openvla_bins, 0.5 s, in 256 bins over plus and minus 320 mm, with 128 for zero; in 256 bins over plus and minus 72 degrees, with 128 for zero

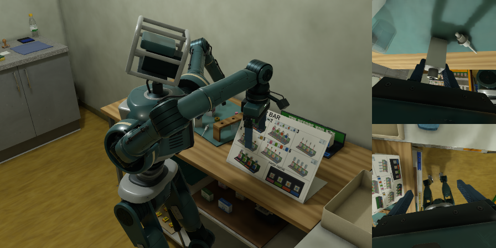R 215 33 1180, 4 86 50, -48 46 -75, 110. L 64 -50 2071, -61 73 31, 14 49 -86, 42. Base. Camera 1073, -4 -86 -50

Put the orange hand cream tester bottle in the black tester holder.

128 128 128 128 128 128 255 128 118 122 128 126 127 73 128 128 128
